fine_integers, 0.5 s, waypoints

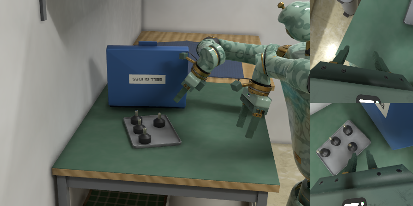R 579 -170 111, 51 -25 -82, -44 -90 1, 27. L 426 170 134, 25 2 -97, 7 -100 0, 70. Base. Camera 853 1474 747, -10 -92 -37, -99 11 2
57878,-16974,11099,28032,-6391,8684,2741,42636,17028,13360,-31041,-1050,-3907,7022,0,0,0

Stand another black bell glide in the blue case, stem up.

65150,-15572,10119,28327,-5711,8844,2742,42612,17018,13331,-31053,-1047,-3889,7022,11,19,0
